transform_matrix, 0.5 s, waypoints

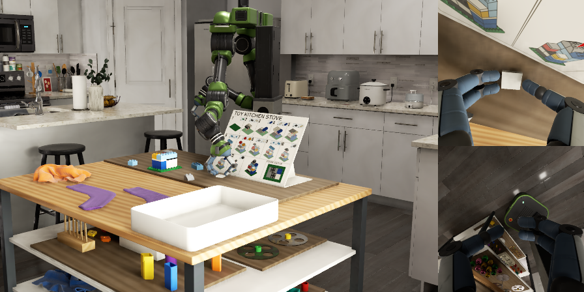R 345 -174 996, 0 0 -100, -79 -62 0, 21, tips 0 -19 129, 12 18 131, -12 18 131. L -96 816 887, 0 0 -100, -99 13 0, 33, tips 0 26 129, 12 -25 130, -12 -25 131. Base. Camera -762 2923 1410, 30 -94 -18, -95 -30 0
right matrix: 0.616 -0.787 -0.002 0.345 -0.787 -0.616 -0.001 -0.174 -0.001 0.002 -1.000 0.996; gripper: 0.021; thumb: 0.000 -0.019 0.129; index: 0.012 0.018 0.131; middle: -0.012 0.018 0.131
left matrix: -0.132 -0.991 0.000 -0.096 -0.991 0.132 0.002 0.816 -0.002 0.000 -1.000 0.887; gripper: 0.033; thumb: 0.000 0.026 0.129; index: 0.012 -0.025 0.130; middle: -0.012 -0.025 0.131
base: 0.000 0.000 0.000

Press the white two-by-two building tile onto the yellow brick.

right index: 0.012 0.018 0.130
left matrix: -0.131 -0.991 0.000 -0.096 -0.991 0.131 0.004 0.816 -0.004 0.000 -1.000 0.883; gripper: 0.024; thumb: 0.000 0.021 0.129; index: 0.012 -0.020 0.130; middle: -0.012 -0.020 0.131
